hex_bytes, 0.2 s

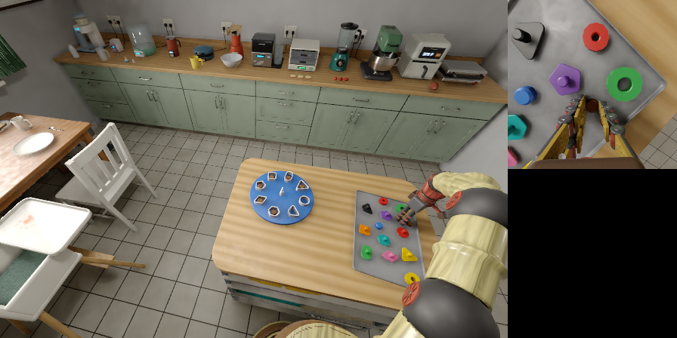R 692 884 466, 0 100 0, 90 0 43, 23. Base. Camera 916, 0 75 66, 100 0 0

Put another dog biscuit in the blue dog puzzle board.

84078F6C0800800800D7A800800800
